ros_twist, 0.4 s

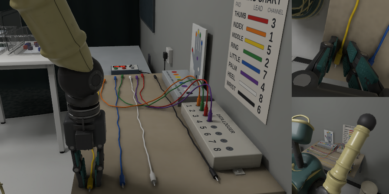R 543 -70 818, 0 0 -100, 98 21 0, 23. Base. Camera 718 -573 1219, -9 92 -38, 100 10 0

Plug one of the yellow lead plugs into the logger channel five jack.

twist: {linear: {x: 0.000, y: -0.001, z: 0.000}, angular: {x: 0.00, y: 0.00, z: 0.01}}
gripper: {position: 0.000}
cmd_vel: {linear: {x: 0.000, y: 0.000}, angular: {z: 0.000}}
